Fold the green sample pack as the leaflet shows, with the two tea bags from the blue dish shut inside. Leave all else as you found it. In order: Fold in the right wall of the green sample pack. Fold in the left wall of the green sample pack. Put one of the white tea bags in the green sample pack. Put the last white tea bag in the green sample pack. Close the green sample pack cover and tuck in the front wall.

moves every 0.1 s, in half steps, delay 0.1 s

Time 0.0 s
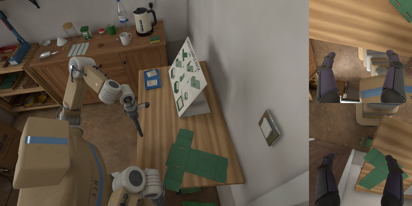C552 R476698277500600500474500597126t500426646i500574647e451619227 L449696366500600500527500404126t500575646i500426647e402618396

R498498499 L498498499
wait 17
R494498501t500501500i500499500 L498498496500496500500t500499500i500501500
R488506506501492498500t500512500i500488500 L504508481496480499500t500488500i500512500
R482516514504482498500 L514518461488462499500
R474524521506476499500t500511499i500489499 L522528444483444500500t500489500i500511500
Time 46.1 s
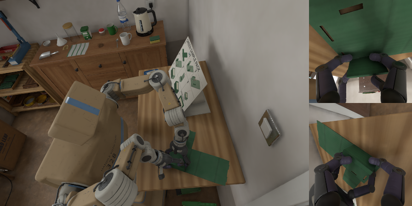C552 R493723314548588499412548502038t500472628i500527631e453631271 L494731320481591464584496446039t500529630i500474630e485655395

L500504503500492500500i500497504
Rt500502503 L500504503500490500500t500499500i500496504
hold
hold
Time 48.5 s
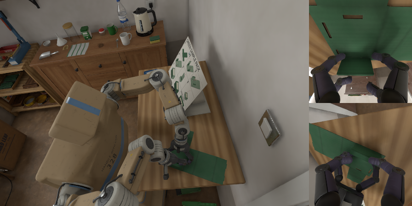C552 R494717315528596508405527513036t500473630i500526631e454631263 L497729322486593466594502466064t500534633i500454638e485654396

R508494516516516519500 L516478539524484495500i500509497
R508496519518516516500 L518476546526482495500i500510497
R510500523520514513500 L518478553528480496500t500501501e481460478
R511504526523514510500 L516482555524480498500i500504499e482462487
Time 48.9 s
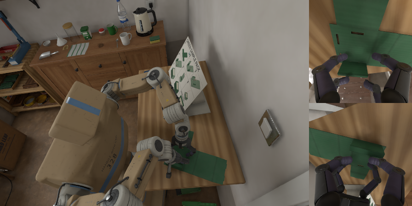C552 R496717319517597517404512526036t500473630i500526631e456634262 L501725331492598480598504479055t500535633i500463635e483648394

R510506527522514507500 L515488554518478499500e489474502
R510508530523512502500 L512494554510472503500e495484516
R510510527522510501500 L509496552505466504500e502494531
R504510518514506501500 L505498544502468504500e505502534
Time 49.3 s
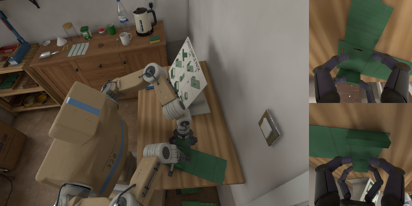C552 R498718325515594531407503537036t500473630i500526631e459640258 L505723343494599490600506499054t500536634i500465634e480642395

R500506510508502499500 L502500534501474506500e505506526
R498504506506502499500 L500500530501476506500
R498504506504502501500 L500498530499476504500
R498506503 L501498528500476503500
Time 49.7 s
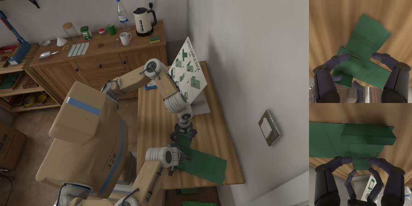C552 R499720328515592536408500539036t500473630i500526631e460644256 L506723350492599489598510519054t500536634i500465634e481642402

R499510502 L501500528500478503500e499500524
R498512499 L501500528500478503500e496494522
R497512498 L501498528499478504500e496498525
R496518499e503508500 L502500534499480504500
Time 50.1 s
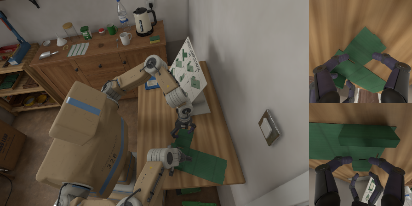C552 R499723328515592537408500539036t500473630i500526631e461646256 L506724357492599487593512535054t500536634i500465634e481642409

R497524500 L507502540499484502500
R498520499 L510512540500490500500
R498514499 L509520532
R497508498 L504514518
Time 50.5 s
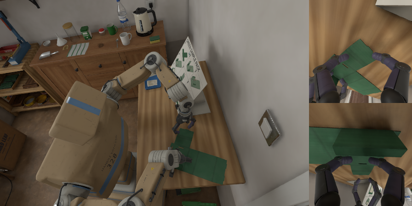C552 R499727328515592537408500539036t500473630i500526631e462648256 L509726365492599486589514545054t500536634i500465634e480643416

L499502504500500500500
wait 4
R498496499
L497498498
hold
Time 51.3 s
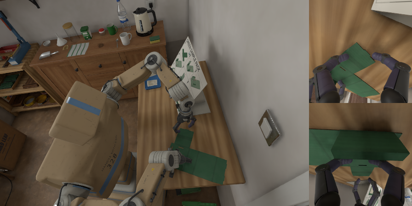C552 R499728328515592537408500539036t500473630i500526631e462648256 L509727366492599486588514545054t500536634i500465634e481644418

hold
hold
R488506503501500498500 L492504501
R479516504 L486512502
R483520502 L484512501
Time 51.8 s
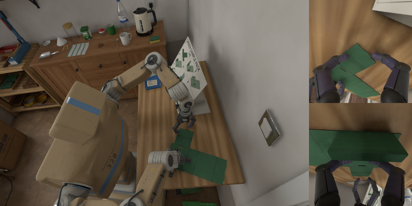C552 R498729329516591537408500539036t500473630i500526631e462649256 L508728366492599486588514545054t500536634i500465634e481645418

R493516500 L487508498
R494516498i500501501 L489504494
Rt500501501 L492502491t500499500
L493502490
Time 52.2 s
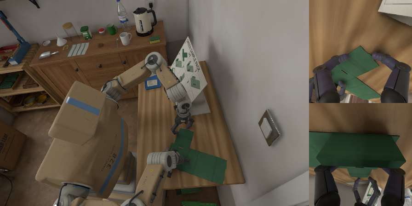C552 R497731329517591538408501539036t500473629i500525629e462650255 L506730366493599486589513545054t500535633i500465634e481646419

Rt500501502i500502503 L493500490
L493492490
Rt500502501i500498501 L496482489
Rt500504500i500494500 L496470489499502502500
